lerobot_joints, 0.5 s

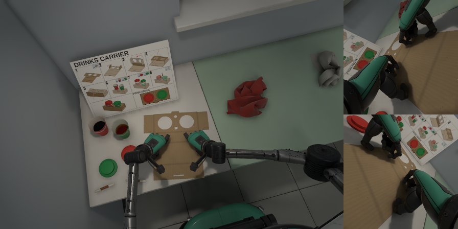R joints 54 15 -82 85 16 -57 59, 491 90 1, 7 3 -100, 92 39 7, 31, tips 16 15 107, 16 79 107, 6 43 74, -10 40 66, -21 39 60. L joints 22 39 -22 86 68 -56 -42, 518 232 4, 5 -6 -100, -66 75 -7, 30, tips 16 -15 107, 16 -78 108, 6 -44 74, -10 -40 66, -22 -39 60. Torso joints 276. Base. Camera 189 211 1035, 42 -6 -90, -25 -97 -5
{"right_j1.pos": 53.8, "right_j2.pos": 14.6, "right_j3.pos": -82.5, "right_j4.pos": 84.8, "right_j5.pos": 15.7, "right_j6.pos": -57.5, "right_j7.pos": 59.3, "right_grip.pos": 32, "right_thumb_x.pos": 15.6, "right_thumb_y.pos": 15.4, "right_thumb_z.pos": 107.0, "right_index_x.pos": 16.0, "right_index_y.pos": 78.5, "right_index_z.pos": 107.5, "right_middle_x.pos": 6.2, "right_middle_y.pos": 43.4, "right_middle_z.pos": 74.2, "right_ring_x.pos": -10.0, "right_ring_y.pos": 40.1, "right_ring_z.pos": 66.1, "right_little_x.pos": -21.5, "right_little_y.pos": 39.2, "right_little_z.pos": 59.6, "left_j1.pos": 21.7, "left_j2.pos": 38.8, "left_j3.pos": -22.5, "left_j4.pos": 86.0, "left_j5.pos": 68.1, "left_j6.pos": -56.0, "left_j7.pos": -42.5, "left_grip.pos": 32, "left_thumb_x.pos": 16.0, "left_thumb_y.pos": -15.4, "left_thumb_z.pos": 107.3, "left_index_x.pos": 16.1, "left_index_y.pos": -77.9, "left_index_z.pos": 107.6, "left_middle_x.pos": 6.0, "left_middle_y.pos": -43.9, "left_middle_z.pos": 74.3, "left_ring_x.pos": -9.6, "left_ring_y.pos": -40.4, "left_ring_z.pos": 66.1, "left_little_x.pos": -21.7, "left_little_y.pos": -39.1, "left_little_z.pos": 59.9, "t1.pos": 276.3, "forward.pos": 0.0, "left.pos": 0.0, "turn_left.pos": 0.0}

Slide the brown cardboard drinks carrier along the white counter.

{"right_j1.pos": 53.6, "right_j2.pos": 15.1, "right_j3.pos": -82.6, "right_j4.pos": 84.9, "right_j5.pos": 15.6, "right_j6.pos": -56.8, "right_j7.pos": 59.1, "right_grip.pos": 32, "right_thumb_x.pos": 15.5, "right_thumb_y.pos": 15.3, "right_thumb_z.pos": 107.0, "right_index_x.pos": 16.0, "right_index_y.pos": 78.6, "right_index_z.pos": 107.5, "right_middle_x.pos": 6.2, "right_middle_y.pos": 43.3, "right_middle_z.pos": 74.2, "right_ring_x.pos": -10.1, "right_ring_y.pos": 40.1, "right_ring_z.pos": 66.1, "right_little_x.pos": -21.2, "right_little_y.pos": 39.2, "right_little_z.pos": 59.7, "left_j1.pos": 20.9, "left_j2.pos": 38.3, "left_j3.pos": -22.7, "left_j4.pos": 86.2, "left_j5.pos": 67.0, "left_j6.pos": -54.8, "left_j7.pos": -41.5, "left_grip.pos": 32, "left_thumb_x.pos": 16.1, "left_thumb_y.pos": -14.7, "left_thumb_z.pos": 107.6, "left_index_x.pos": 16.1, "left_index_y.pos": -78.0, "left_index_z.pos": 107.6, "left_middle_x.pos": 6.0, "left_middle_y.pos": -43.8, "left_middle_z.pos": 73.6, "left_ring_x.pos": -9.7, "left_ring_y.pos": -40.5, "left_ring_z.pos": 65.4, "left_little_x.pos": -21.4, "left_little_y.pos": -38.4, "left_little_z.pos": 59.4, "t1.pos": 276.2, "forward.pos": 0.1, "left.pos": 0.0, "turn_left.pos": 0.0}
